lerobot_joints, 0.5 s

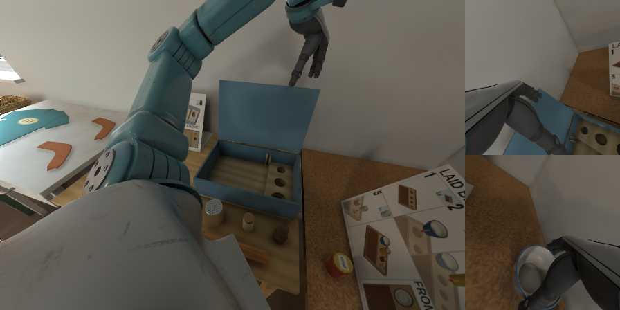R joints 89 32 -99 56 -109 40 -147, 705 -275 66, 0 -1 -100, 100 5 0, 96, tips 16 -14 121, 22 107 122, 4 101 125. L joints 136 65 -89 100 83 -96 46, 502 381 440, 0 0 -100, -97 -26 0, 96, tips 15 12 123, 21 -106 124, 4 -106 125. Torso joints 258. Base. Head 63 42. Camera 129 75 559, 34 66 -67, 89 -46 0
{"right_j1.pos": 89.4, "right_j2.pos": 32.2, "right_j3.pos": -99.3, "right_j4.pos": 55.8, "right_j5.pos": -109.3, "right_j6.pos": 39.8, "right_j7.pos": -147.0, "right_grip.pos": 100, "right_thumb_x.pos": 15.6, "right_thumb_y.pos": -13.6, "right_thumb_z.pos": 121.2, "right_index_x.pos": 21.5, "right_index_y.pos": 107.3, "right_index_z.pos": 122.4, "right_middle_x.pos": 3.6, "right_middle_y.pos": 101.1, "right_middle_z.pos": 125.4, "left_j1.pos": 136.3, "left_j2.pos": 65.5, "left_j3.pos": -89.1, "left_j4.pos": 100.3, "left_j5.pos": 83.2, "left_j6.pos": -96.5, "left_j7.pos": 46.4, "left_grip.pos": 100, "left_thumb_x.pos": 15.1, "left_thumb_y.pos": 11.9, "left_thumb_z.pos": 123.1, "left_index_x.pos": 21.2, "left_index_y.pos": -105.6, "left_index_z.pos": 124.3, "left_middle_x.pos": 4.1, "left_middle_y.pos": -106.2, "left_middle_z.pos": 125.3, "t1.pos": 257.8, "forward.pos": 0.0, "left.pos": 0.0, "turn_left.pos": 0.0, "pan.pos": 62.6, "tilt.pos": 41.7}

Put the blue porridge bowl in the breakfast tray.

{"right_j1.pos": 89.4, "right_j2.pos": 31.8, "right_j3.pos": -99.2, "right_j4.pos": 55.2, "right_j5.pos": -109.0, "right_j6.pos": 39.9, "right_j7.pos": -147.3, "right_grip.pos": 91, "right_thumb_x.pos": 13.7, "right_thumb_y.pos": -2.2, "right_thumb_z.pos": 123.2, "right_index_x.pos": 20.4, "right_index_y.pos": 95.4, "right_index_z.pos": 125.5, "right_middle_x.pos": 3.9, "right_middle_y.pos": 90.6, "right_middle_z.pos": 125.9, "left_j1.pos": 136.1, "left_j2.pos": 65.5, "left_j3.pos": -89.2, "left_j4.pos": 100.0, "left_j5.pos": 83.1, "left_j6.pos": -96.2, "left_j7.pos": 46.2, "left_grip.pos": 100, "left_thumb_x.pos": 15.1, "left_thumb_y.pos": 11.9, "left_thumb_z.pos": 123.1, "left_index_x.pos": 21.2, "left_index_y.pos": -105.6, "left_index_z.pos": 124.3, "left_middle_x.pos": 4.1, "left_middle_y.pos": -106.1, "left_middle_z.pos": 125.3, "t1.pos": 257.9, "forward.pos": -80.1, "left.pos": -36.2, "turn_left.pos": 0.5, "pan.pos": 62.6, "tilt.pos": 41.7}
